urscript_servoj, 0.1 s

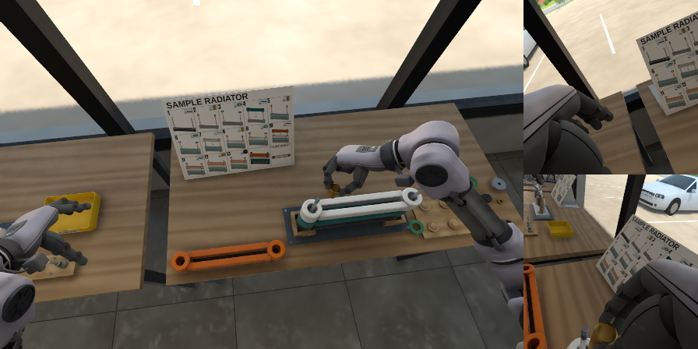R joints 0 50 130 78 -77 8, 398 -261 304, -23 33 -91, 82 57 0, 18, tips 15 27 124, 22 61 125, 5 59 125, -12 43 56, -28 40 51. L joints 6 36 136 38 -93 33, 450 311 336, 0 -20 -98, -100 0 0, 96, tips 15 12 123, 26 -105 124, 5 -106 125, -16 -106 122, -40 -102 103. Torso joints 602. Base. Head -17 64. Camera 219 -18 874, 42 -13 -90, -30 -96 0
servoj([0.0028, 0.8727, 2.2702, 1.3642, -1.3385, 0.1406]) # right
rq_move(208) # right
set_thumb([0.015, 0.027, 0.124]) # right
set_index([0.022, 0.061, 0.125]) # right
set_middle([0.005, 0.059, 0.125]) # right
set_ring([-0.012, 0.043, 0.056]) # right
set_little([-0.028, 0.040, 0.051]) # right
servoj([0.0991, 0.6284, 2.3673, 0.6688, -1.6243, 0.5710]) # left
rq_move(0) # left
set_thumb([0.015, 0.012, 0.123]) # left
set_index([0.026, -0.105, 0.124]) # left
set_middle([0.005, -0.106, 0.125]) # left
set_ring([-0.016, -0.106, 0.122]) # left
set_little([-0.040, -0.102, 0.103]) # left
set_torso([0.602])
set_base([0.000, 0.000, 0.0000])
set_head([-0.3000, 1.1197])

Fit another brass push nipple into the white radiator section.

servoj([0.0253, 0.7168, 2.3256, 1.2176, -1.4619, 0.1525]) # right
rq_move(247) # right
set_thumb([0.016, 0.042, 0.120]) # right
set_index([0.021, 0.052, 0.122]) # right
set_middle([0.005, 0.054, 0.122]) # right
set_little([-0.027, 0.039, 0.051]) # right
servoj([0.0983, 0.6323, 2.3672, 0.6709, -1.6220, 0.5727]) # left
set_head([-0.2984, 1.1198])
